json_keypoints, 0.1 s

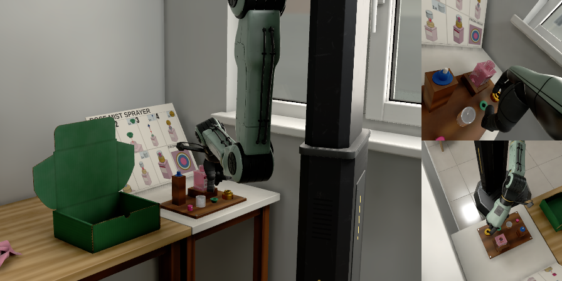R 341 -415 57, 1 -7 -100, 9 -99 7, 21, tips 22 28 129, 23 84 130, 8 52 89, -13 49 79. Camera -366 1412 669, 36 -91 -22, -93 -37 1
{"arm": {"points": [340.4, -406.5, 176.9, 339.4, -394.5, 55.8, 343.2, -434.9, 58.6], "thumb": [21.9, 28.5, 128.7], "index": [22.6, 84.4, 130.3], "middle": [7.7, 52.0, 89.4], "ring": [-13.2, 48.6, 79.3]}}

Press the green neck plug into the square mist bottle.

{"arm": {"points": [340.6, -406.8, 170.7, 339.6, -395.1, 49.6, 343.1, -435.2, 52.5], "thumb": [22.0, 28.4, 128.8], "index": [22.4, 83.9, 130.5], "middle": [7.7, 52.0, 89.3], "ring": [-13.2, 48.6, 79.2]}}
